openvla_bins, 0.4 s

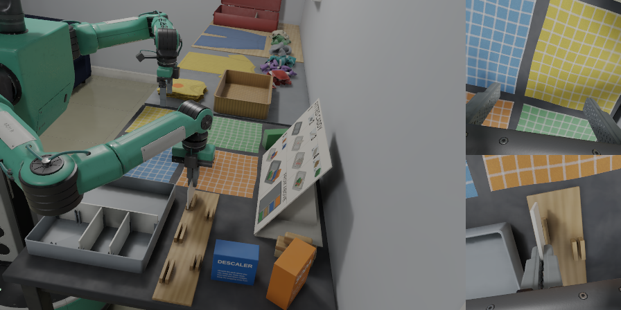R -115 77 1037, -9 84 54, 99 14 -6, 3. L -245 -217 1334, -11 84 54, 4 -53 84, 110. Base. Camera 1523, 11 -84 -53

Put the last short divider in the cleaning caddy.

111 102 97 127 127 129 0 128 128 129 128 128 128 255 128 128 128
